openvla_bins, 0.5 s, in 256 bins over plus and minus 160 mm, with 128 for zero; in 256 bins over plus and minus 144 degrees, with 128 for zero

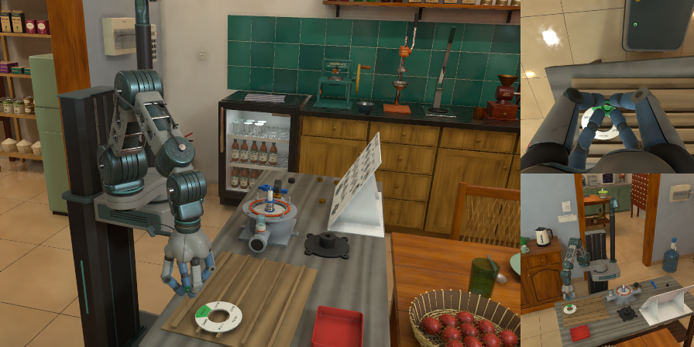R -172 276 1086, -3 94 34, 89 -13 44, 20, tips 0 -19 157, 19 0 156, 0 20 156, -19 0 156. Base. Camera 705, 3 -94 -34

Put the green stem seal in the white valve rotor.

166 80 198 128 129 128 8 128 128 128 128 128 128 128 128 128 128 128 128 128 128 128
